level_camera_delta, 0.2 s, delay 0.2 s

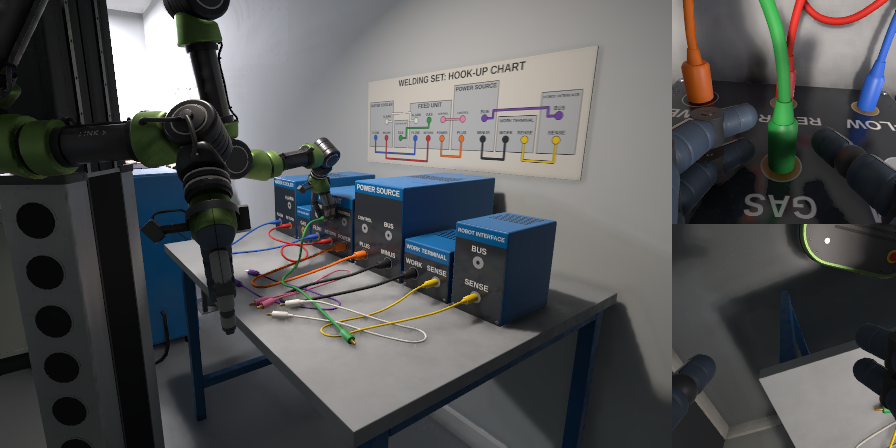R -152 228 505, 6 100 2, -34 0 94, 84, tips 0 -51 145, 12 50 147, -12 50 147. L -44 286 1362, 13 99 8, -55 0 84, 33, tips 0 26 145, 12 -25 147, -12 -25 146. Base. Camera 1230, 0 22 97, 100 0 0

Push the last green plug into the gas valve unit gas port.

R500500500500500500499t500500500i500500500m500500500 L483473473500502500501t500499500i500499500m500501500 B500500500
